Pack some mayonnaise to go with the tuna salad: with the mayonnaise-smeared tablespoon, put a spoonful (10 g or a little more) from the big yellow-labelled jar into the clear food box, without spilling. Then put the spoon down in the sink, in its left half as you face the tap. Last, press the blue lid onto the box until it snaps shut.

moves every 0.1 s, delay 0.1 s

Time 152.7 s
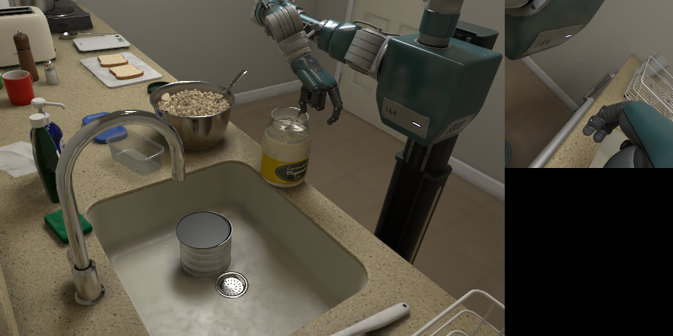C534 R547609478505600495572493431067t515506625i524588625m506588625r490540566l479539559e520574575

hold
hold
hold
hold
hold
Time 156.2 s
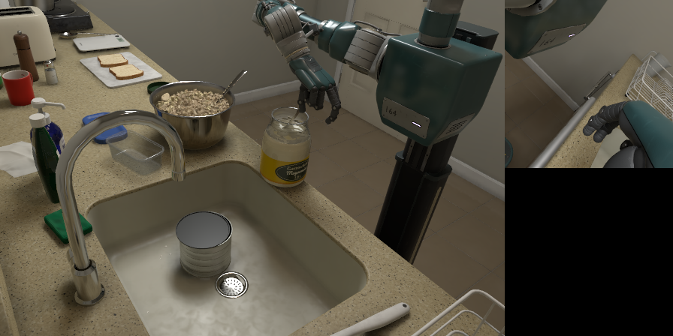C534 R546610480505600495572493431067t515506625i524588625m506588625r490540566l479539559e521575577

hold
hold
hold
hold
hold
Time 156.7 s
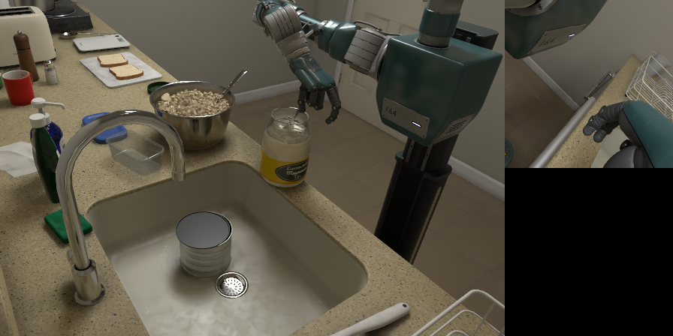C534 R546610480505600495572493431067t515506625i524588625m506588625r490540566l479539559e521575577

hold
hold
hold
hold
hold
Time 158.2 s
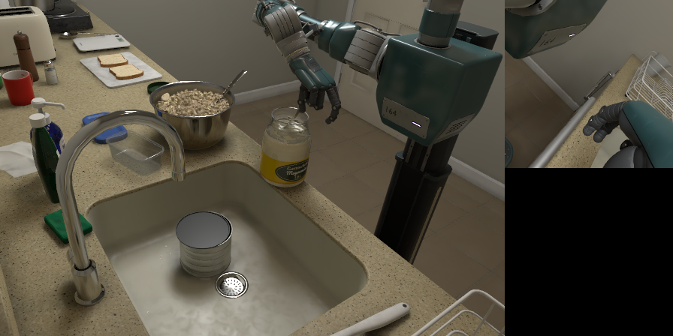C534 R546610480505600495572493431067t515506625i524588625m506588625r490540566l479539559e521575577

hold
hold
hold
hold
hold
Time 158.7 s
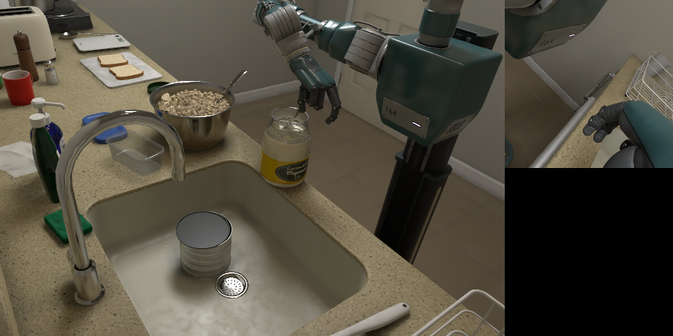C534 R546610480505600495572493431067t515506625i524588625m506588625r490540566l479539559e521575577

hold
hold
hold
hold
hold
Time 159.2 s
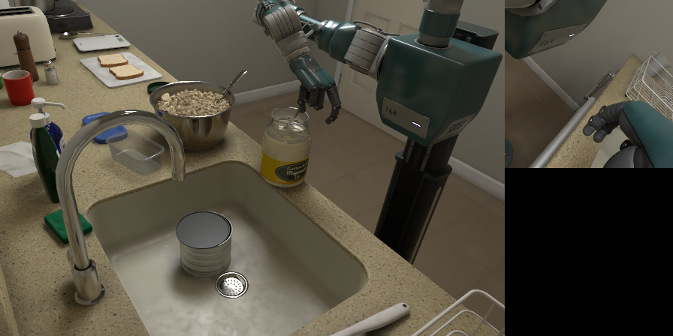C534 R546610480505600495572493431067t515506625i524588625m506588625r490540566l479539559e521575577

hold
hold
hold
hold
hold
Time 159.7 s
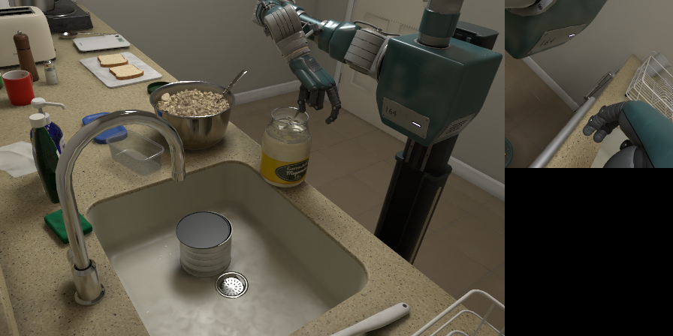C534 R546610480505600495572493431067t515506625i524588625m506588625r490540566l479539559e521575577

hold
hold
hold
hold
hold
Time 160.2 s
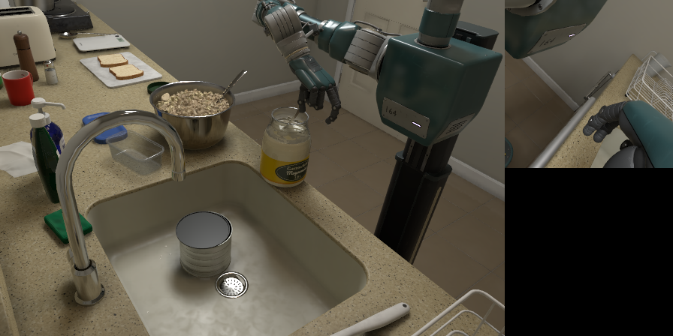C534 R546610480505600495572493431067t515506625i524588625m506588625r490540566l479539559e521575577

hold
R501499500
R500499500
R499500500
R499500500
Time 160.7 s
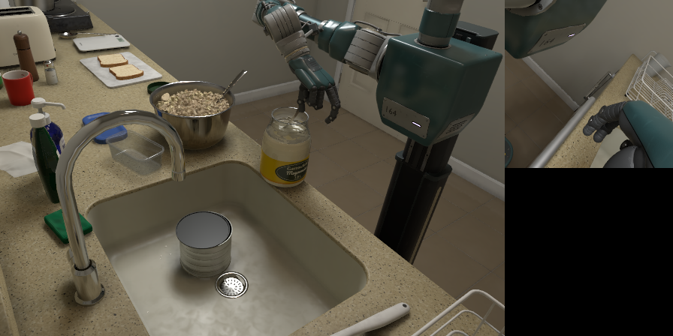C534 R546610480505600495572493431067t515506625i524588625m506588625r490540566l479539559e521576577

R499500500
R499500500
R499500500
R499500500
hold
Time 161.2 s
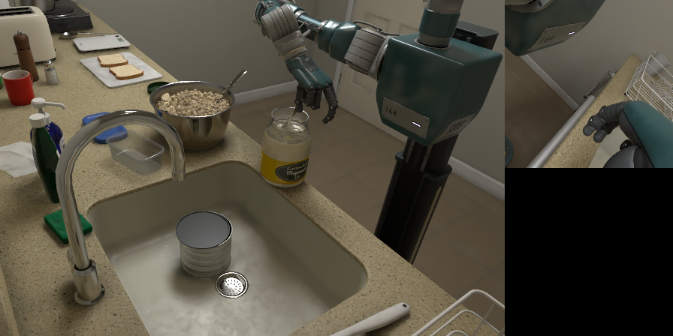C534 R544610481505600495572493431067t515506625i524588625m506588625r490540566l479539559e522576577

hold
hold
hold
hold
hold
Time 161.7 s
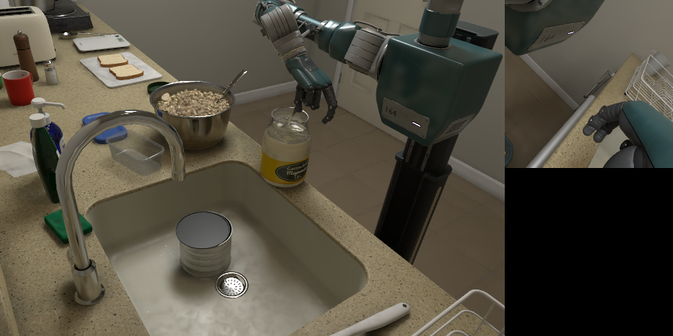C534 R544610481505600495572493431067t515506625i524588625m506588625r490540566l479539559e522576577

hold
hold
hold
hold
hold
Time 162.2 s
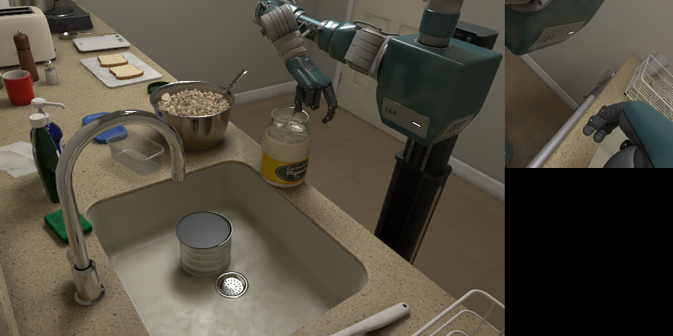C534 R544610481505600495572493431067t515506625i524588625m506588625r490540566l479539559e522576577

hold
hold
hold
hold
hold
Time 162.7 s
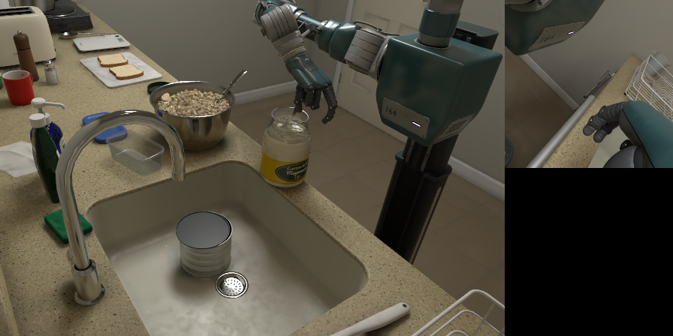C534 R544610481505600495572493431067t515506625i524588625m506588625r490540566l479539559e522576577

hold
hold
hold
hold
hold
